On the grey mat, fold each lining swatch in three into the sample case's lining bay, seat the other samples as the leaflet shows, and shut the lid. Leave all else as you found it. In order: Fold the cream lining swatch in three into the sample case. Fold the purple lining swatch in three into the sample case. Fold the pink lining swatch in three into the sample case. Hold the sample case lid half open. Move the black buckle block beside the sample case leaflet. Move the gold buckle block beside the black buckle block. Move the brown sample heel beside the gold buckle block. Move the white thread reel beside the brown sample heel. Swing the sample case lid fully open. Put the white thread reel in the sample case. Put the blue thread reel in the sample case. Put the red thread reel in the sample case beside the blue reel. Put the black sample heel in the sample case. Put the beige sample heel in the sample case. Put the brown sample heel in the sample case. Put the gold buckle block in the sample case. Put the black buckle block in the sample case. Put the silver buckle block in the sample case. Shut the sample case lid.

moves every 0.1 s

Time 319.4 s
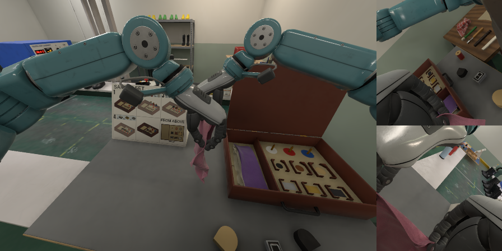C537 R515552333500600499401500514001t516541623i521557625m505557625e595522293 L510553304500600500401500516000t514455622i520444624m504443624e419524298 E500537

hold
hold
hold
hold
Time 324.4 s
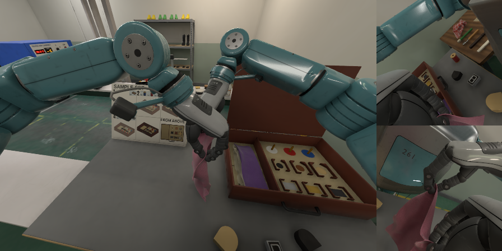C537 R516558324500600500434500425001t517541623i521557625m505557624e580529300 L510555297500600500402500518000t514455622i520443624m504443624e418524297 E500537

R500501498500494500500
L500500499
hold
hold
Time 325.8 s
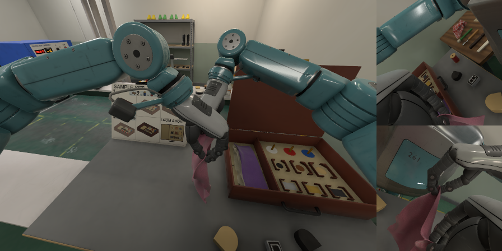C537 R516558323500600500438500422001t517541623i521557625m505557624e578529300 L510555296500600500402500518000t514455622i520443624m504443624e418524297 E500537

R500505500500501500500 L500505500
R499506500 L499506500
R499506500500502500500 L499507500
R498507501 L499508500
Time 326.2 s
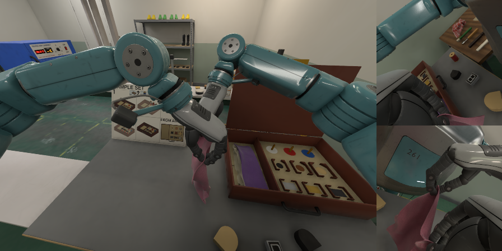C537 R516561323500600500436500423001t517541623i521557625m505557624e579530300 L509558296500600500402500518000t514455622i520443624m504443624e417525297 E500537

R498507501500502500500 L498508500e497501499
R497507500501502500500 L497509500
R497508500501502500500 L497509500500500499500
R497509501500502500500 L497510500
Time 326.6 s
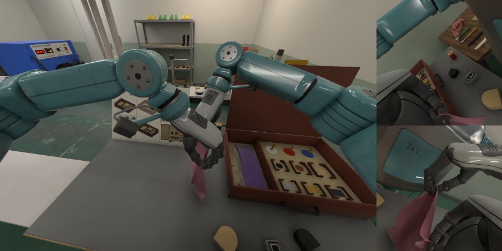C537 R514565324500600501434501425001t517541623i521557625m505557624e580532301 L508562297500600500402500518000t514455622i520443624m504443624e415528297 E500537

R496509501500502500500 L497510501
R496510500500503500500 L497510501
R495510500500503500500 L496510500
R494510501500504501500 L494511501
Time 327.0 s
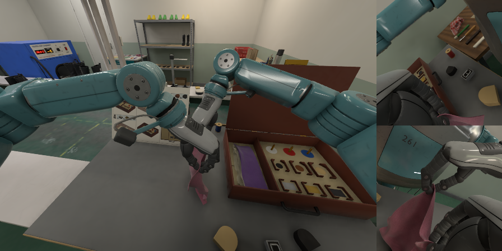C537 R512569324500600500431501428001t517541623i521557625m505557624e580535301 L507567297500600500402500518000t514455622i520443624m504443624e413530297 E500537

R492510501500504501500e501502500 L493512501
R491511502500505500500 L492512501
R490511502500505500500 L490512502
R488512502500505500500 L488513502
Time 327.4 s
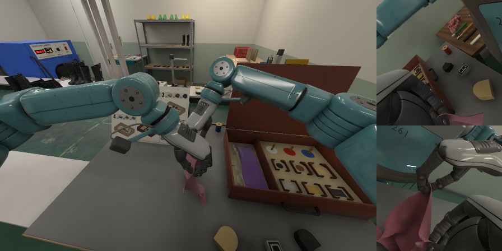C537 R508573324500600500426500433001t517541623i521557625m505557624e579536301 L503572298500600500402500518000t514455622i520443624m504443624e410534296 E500537

R487513502500506500500 L486513502
R485513502500506500500 L485513502e486505493
R484513502500505500500 L485513502
R484513502500505500500 L484513502
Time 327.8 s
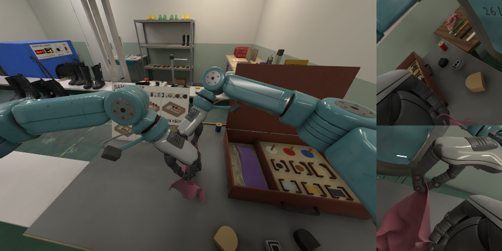C537 R502580325501600500420500439001t517541623i521557625m505557624e576539302 L496578298501600500402501518000t514455622i520443624m504443624e404537293 E500537

R484513503500506500500 L483514502
R483513503501506501500 L482514503
R483514502501506501500 L482514503
R483513502500505500500 L483514502
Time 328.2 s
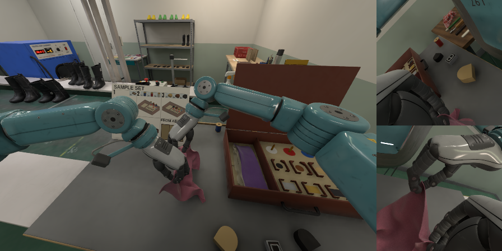C537 R495585326500600500415500447001t516541623i521557625m505557624e572542303 L489584300501600500402501518000t514455622i520443624m504443624e397541289 E500537

R483513503500506500500 L484513502
R483513502500506500500 L484513503
R484513502500507500500e491502501 L484514503
R484513502500507500500 L483514502
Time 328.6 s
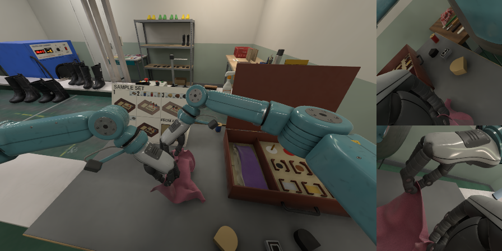C537 R487591327500600500411500455001t516541623i521557625m505557624e567544303 L482590301501600500402501518000t514455622i520443624m504443624e392545285 E500537

R483513503501507500500 L483513502
R482513503501507501500 L483513503
R482513503500507501500 L482514503
R483513502500507500500 L482514503
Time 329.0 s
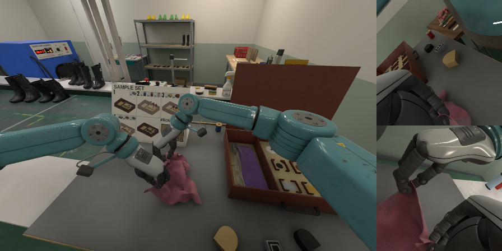C537 R480597328500600500406500465001t516541623i521557625m505557624e562546303 L474596302501600500402500518000t514455622i520443624m504443624e386548280 E500537

R483512502500507500500 L483513503e490501489
R483511502500506500500 L484512502
R484512503500506500500 L484511502
R485512502501506500500 L484512502
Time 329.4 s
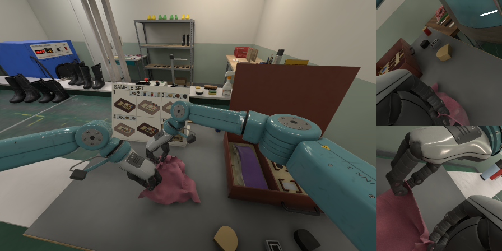C537 R473602329500600500404500474001t516541623i521557625m505557624e556549303 L467601303501600500402501518000t514455622i520443624m504443624e382549275 E500537

R486511502501507500500 L486512502
R487510502500506500500 L487511502
R488510502500506501500e490501500 L488510502
R489510502500506501500 L488510502
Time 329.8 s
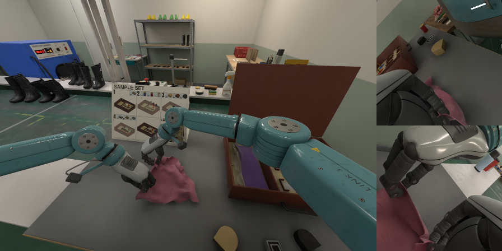C537 R467606330500600500401500483001t516541623i521557625m505557624e552550302 L461606303501600500402500518000t514455622i520443624m504443624e380551271 E500537

R490509502500505500500 L490510501
R491508501500504500500 L492509501
R492508501501504500500 L492509501
R492508501501504500500e494509498 L492508501
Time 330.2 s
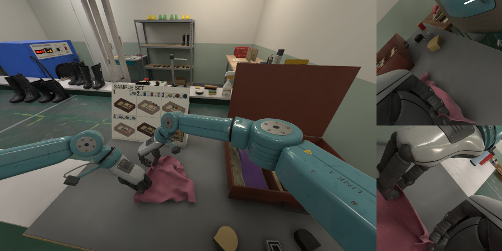C537 R463610331500600501401500489001t516541623i521557625m505557624e549551302 L457610304500600500402500518000t514455622i520443624m504443624e378552269 E500537

R493507501500503500500e494511497 L493507501
R494506501500503500500 L494507501
R495506501500503500500 L495507501
R495506501 L495506501
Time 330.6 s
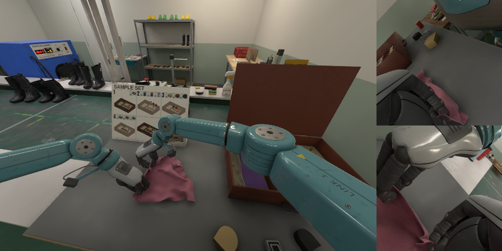C537 R461613331500600500400500494001t516541623i521557625m505557624e546554301 L455613304500600500402500518000t514455622i520443624m504443624e378553267 E500537

R496506501500502500500 L496505501
R496505501500502500500 L496505500
R497504500500502500500 L497505500
R498502500
